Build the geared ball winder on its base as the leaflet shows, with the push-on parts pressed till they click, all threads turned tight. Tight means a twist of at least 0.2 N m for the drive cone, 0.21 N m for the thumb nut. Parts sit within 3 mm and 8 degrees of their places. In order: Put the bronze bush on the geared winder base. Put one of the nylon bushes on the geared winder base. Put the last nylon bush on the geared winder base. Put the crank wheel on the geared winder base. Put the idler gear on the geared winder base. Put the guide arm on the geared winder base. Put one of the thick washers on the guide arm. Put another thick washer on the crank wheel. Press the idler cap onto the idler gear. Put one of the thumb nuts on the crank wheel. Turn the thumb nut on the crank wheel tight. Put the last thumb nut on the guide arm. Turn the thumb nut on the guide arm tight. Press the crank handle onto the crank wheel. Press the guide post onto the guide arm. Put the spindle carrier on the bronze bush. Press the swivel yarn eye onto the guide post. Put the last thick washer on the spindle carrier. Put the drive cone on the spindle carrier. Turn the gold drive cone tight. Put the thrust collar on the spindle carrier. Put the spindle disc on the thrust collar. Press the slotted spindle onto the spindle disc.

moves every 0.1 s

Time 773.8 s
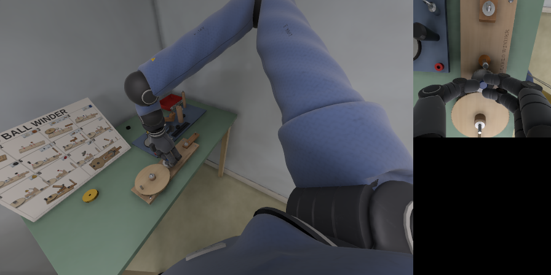C545 R455632348501600503586501449004t500484658i515511660m485511660e541500390

R500500499
R500501499
hold
hold
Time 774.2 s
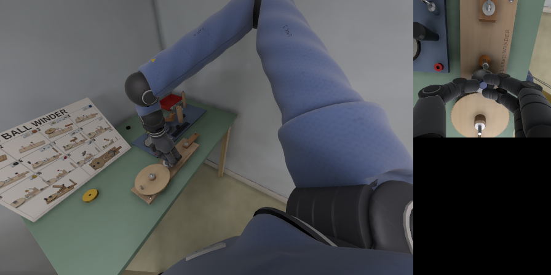C545 R455632348501600503586501449004t500484658i515511660m485511660e541501390

hold
Rt500502499i500498499m500499499
Rt500499500i500502500m500503500
Rt500496500i500507500m500507500
Rt500495500i500508500m500508500
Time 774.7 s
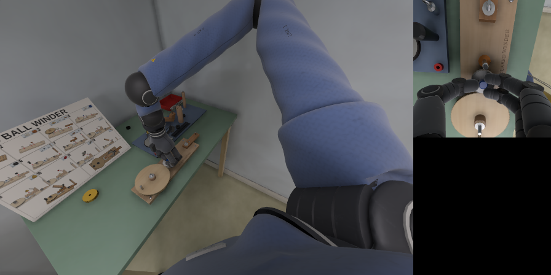C545 R455632348501600503586501449010t500482659i515515660m485515660e541501390

Rt500495500i500507500m500507500
Rt500498500
Rm500501500
hold
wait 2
